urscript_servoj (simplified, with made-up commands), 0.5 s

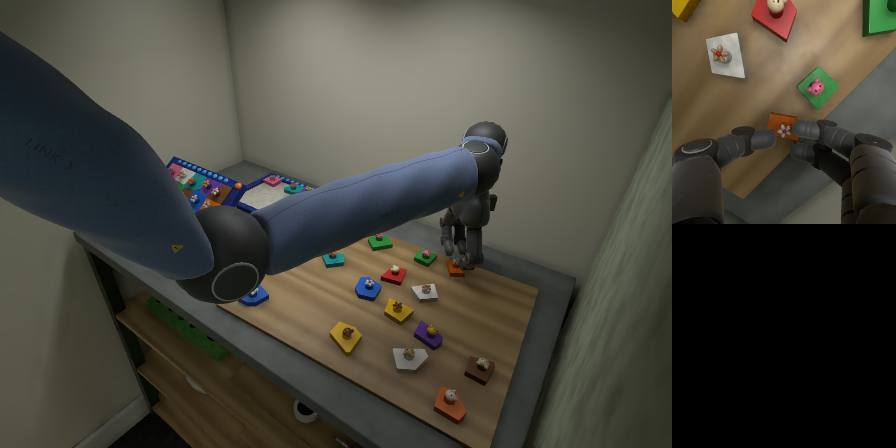R joints 26 20 43 67 -31 -99 -32, 709 -785 44, 0 -1 -100, 96 29 0, 17, tips 0 -21 159, 15 19 160, -15 19 160. Torso joints 924. Base. Camera -20 -671 563, 82 18 -54, 23 -97 2
servoj([0.4532, 0.3404, 0.7517, 1.1647, -0.5495, -1.7316, -0.5637])
rq_move(227)
set_thumb([0.000, -0.021, 0.159])
set_index([0.015, 0.019, 0.160])
set_middle([-0.015, 0.019, 0.160])
set_torso([0.924])
set_base([0.000, 0.000, 0.0000])

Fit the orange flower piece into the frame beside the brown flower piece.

servoj([0.4403, 0.3486, 0.7357, 1.1299, -0.5457, -1.6888, -0.5617])
rq_move(221)
set_thumb([0.000, -0.022, 0.159])
set_index([0.015, 0.021, 0.161])
set_middle([-0.015, 0.021, 0.160])
set_base([0.000, 0.000, 0.0006])
